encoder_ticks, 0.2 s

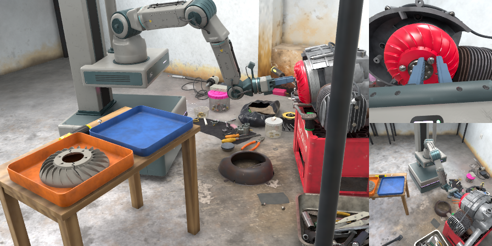R joints 21 75 18 96 -26 -84 -22, 752 -28 431, 98 13 17, 10 -98 18, 21. Torso joints 105. Base. Camera 746 -1589 952, -25 87 -42, 97 25 -6
2292,2906,2252,3141,1748,1090,1795,21,105,0,0,2048

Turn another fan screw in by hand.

2208,2887,2151,3140,1824,1055,1518,21,105,0,0,2048
